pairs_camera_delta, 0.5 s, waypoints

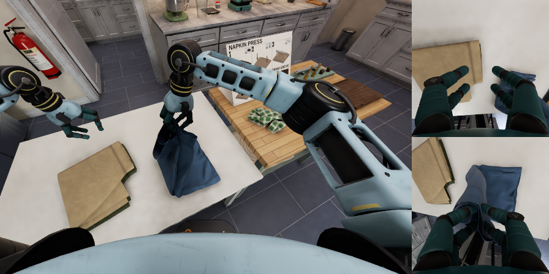R -104 -39 477, -26 66 70, 86 -18 49, 0, tips 19 -10 128, 19 6 128, -19 7 128, -19 -10 129. L -435 -30 526, 14 49 86, 81 -56 18, 38, tips 19 27 131, 19 -27 131, -19 -27 131, -19 27 131. Base. Head 0 54. Camera 612, 0 -58 -81

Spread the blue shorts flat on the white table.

R: position x=+50 y=-7 z=+42 rotation rx=-6.0 ry=-9.9 rz=+5.5 thumb thumb_x=+0 thumb_y=+20 thumb_z=-11 index index_x=+0 index_y=-27 index_z=-18 middle middle_x=+0 middle_y=-30 middle_z=-20 ring ring_x=+0 ring_y=+31 ring_z=-21 | L: position x=+0 y=+0 z=+0 grip=-1 thumb thumb_x=+0 thumb_y=+0 thumb_z=+0 index index_x=+0 index_y=+0 index_z=+0 middle middle_x=+0 middle_y=+1 middle_z=+0 ring ring_x=+0 ring_y=+0 ring_z=+0 | base forward=+0 left=+0 turn_left=+0.0 | head pan=-0.1 tilt=+0.0
